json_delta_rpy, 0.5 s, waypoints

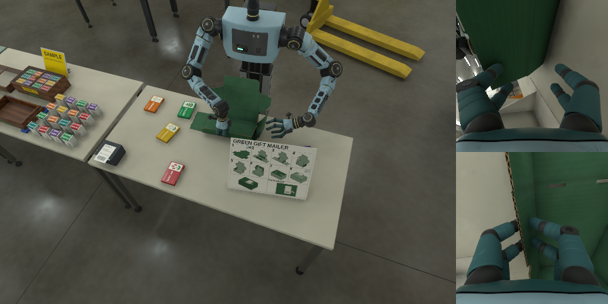R 450 -64 851, 0 1 -100, -100 7 0, 0, tips 19 -11 127, 19 1 124, -19 4 124, -19 -8 127. L 391 208 890, 24 -88 -42, -11 40 -91, 78, tips 19 43 131, 19 -52 129, -19 -41 132, -19 41 131. Base. Camera 1423 317 2190, -52 -20 -83, -29 96 -4

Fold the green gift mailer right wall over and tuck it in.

{"right": {"position": {"x": -7.8, "y": 0.3, "z": -8.4}, "rotation": {"roll": -0.4, "pitch": 0.3, "yaw": -0.1}, "thumb": {"thumb_x": -0.3, "thumb_y": 13.0, "thumb_z": -5.8}, "index": {"index_x": 0.0, "index_y": -15.4, "index_z": -9.8}, "middle": {"middle_x": 0.0, "middle_y": -18.0, "middle_z": -10.0}, "ring": {"ring_x": 0.0, "ring_y": 23.5, "ring_z": -14.2}}, "left": {"position": {"x": 20.2, "y": -48.4, "z": 18.8}, "rotation": {"roll": 1.8, "pitch": 0.7, "yaw": -14.5}, "grip": 0.71, "thumb": {"thumb_x": 0.0, "thumb_y": 1.4, "thumb_z": 0.0}, "index": {"index_x": 0.0, "index_y": -0.2, "index_z": 0.3}, "middle": {"middle_x": 0.0, "middle_y": -2.5, "middle_z": -0.2}, "ring": {"ring_x": 0.0, "ring_y": 2.5, "ring_z": -0.2}}, "base": {"forward": 0.1, "left": 0.0, "turn_left": 0.0}}
